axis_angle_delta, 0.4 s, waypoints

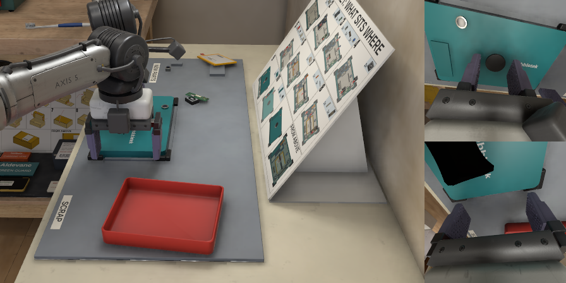R 589 6 43, 0 0 -100, 99 16 0, 94. L 568 132 56, 16 3 -99, 15 -99 0, 46. Base. Camera 850 -690 518, -13 84 -53, 99 16 1

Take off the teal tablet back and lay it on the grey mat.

right position: 0.0 -0.2 -0.8; rotation: -0.22 0.45 -0.87 0.6
left position: -0.2 0.0 -1.6
base: 0.0 0.0 0.0
